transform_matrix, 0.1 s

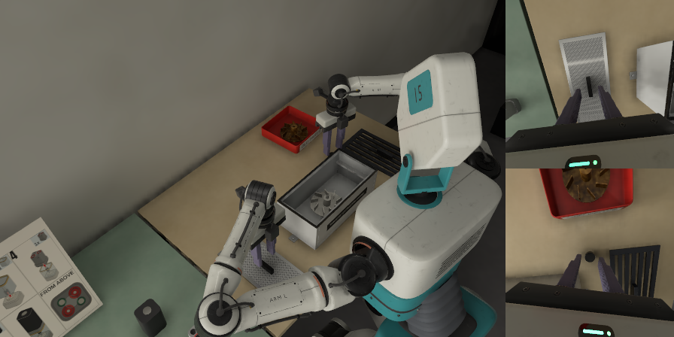R 498 -179 49, 0 0 -100, -13 -99 0, 42. L 306 285 70, 0 -1 -100, 12 -99 1, 42. Base. Camera -262 704 1147, 57 -40 -72, -62 -78 -5
right matrix: 0.992 -0.125 0.000 0.498 -0.125 -0.992 0.000 -0.179 0.000 0.000 -1.000 0.049; gripper: 0.042
left matrix: 0.993 0.120 0.002 0.306 0.120 -0.993 -0.006 0.285 0.001 0.006 -1.000 0.070; gripper: 0.042
base: 0.000 0.000 0.000

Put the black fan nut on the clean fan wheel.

right matrix: 0.992 -0.126 0.001 0.499 -0.126 -0.992 0.000 -0.180 0.001 0.000 -1.000 0.028
